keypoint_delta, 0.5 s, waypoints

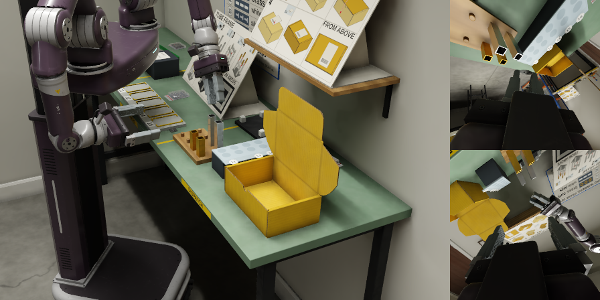R -205 670 1381, 84 7 53, -49 -31 81, 94. L -24 674 1544, 16 82 -55, 75 -46 -47, 23. Base. Camera 1658, 0 48 88, 100 0 0

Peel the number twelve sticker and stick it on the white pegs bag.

R500500500500500499500500499 L467489544476511504514510524
